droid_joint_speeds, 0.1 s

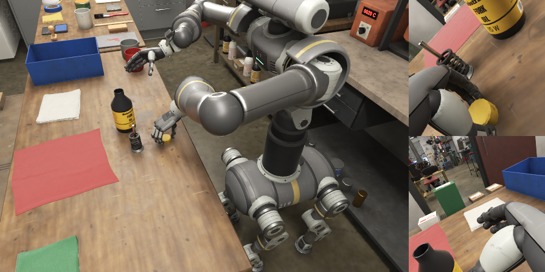R joints 82 79 -70 143 19 -63 147, 575 -211 181, 62 61 -50, 70 -71 0, 81, tips 12 -11 103, 18 89 104, 3 90 105, -11 90 102, -24 88 86. L joints 114 21 -114 121 46 -79 111, 539 -10 18, 0 0 -100, -100 0 0, 35, tips 13 -15 105, 17 -62 106, 3 -63 106, -11 -56 102, -23 -57 92. Torso joints 198. Camera 675 760 696, -26 -71 -66, -94 34 1

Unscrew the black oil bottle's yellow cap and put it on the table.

[0.00, 0.00, 0.00, 0.00, 0.00, 0.00, 0.00, 0.00, 0.000, 0.000, 0.000, 0.000, 0.000, 0.000, 0.000, 0.000, 0.000, 0.000, 0.000, 0.000, 0.000, 0.000, 0.000, 0.00, 0.00, 0.00, 0.00, 0.00, 0.00, 0.00, 0.43, 0.000, 0.033, 0.000, -0.002, -0.034, 0.000, 0.000, -0.034, 0.001, 0.000, -0.042, 0.000, 0.000, -0.052, 0.000, 0.000]
